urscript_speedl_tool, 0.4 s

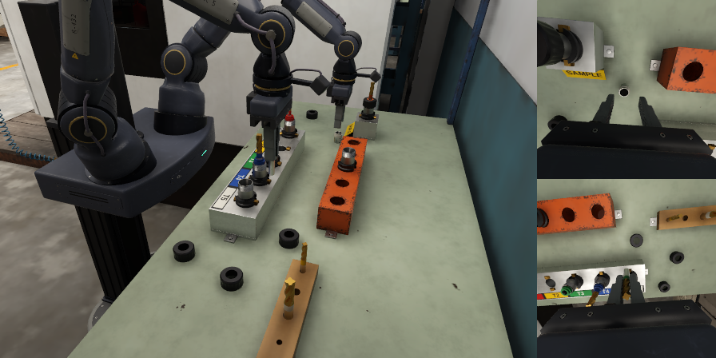R 8 333 633, 0 100 0, -31 0 -95, 11. L 220 444 1051, 0 100 0, -31 0 -95, 44. Base. Camera 1369, 0 53 85, 100 -1 0

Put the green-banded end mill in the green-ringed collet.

speedl(in_tool([-0.071, -0.228, -0.042, 0.00, 0.00, 0.00]), a=5) # right
rq_move(255) # right
speedl(in_tool([0.003, -0.010, 0.024, 0.00, 0.00, 0.00]), a=5) # left
rq_move(153) # left
set_base([0.000, 0.000, 0.000])
